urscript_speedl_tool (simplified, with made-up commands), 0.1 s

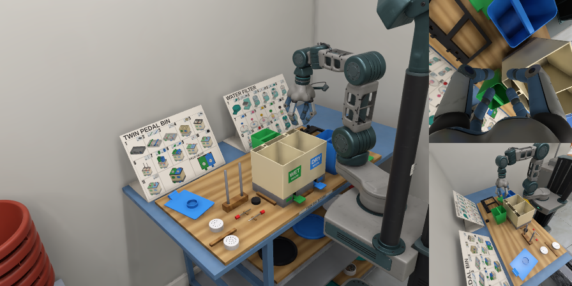R 289 678 1404, -7 100 3, -69 -3 -73, 43, tips 0 -31 157, 31 0 157, 0 31 157, -31 0 157. Base. Camera 926, -5 48 88, 100 10 0

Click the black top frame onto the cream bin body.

speedl(in_tool([-0.069, -0.161, 0.077, 0.02, 0.05, 0.74]), a=5)
rq_move(187)
set_thumb([0.000, 0.000, 0.000])
set_index([0.000, 0.000, 0.000])
set_middle([0.000, 0.000, 0.000])
set_ring([0.000, 0.000, 0.000])
set_base([0.000, 0.000, 0.00])
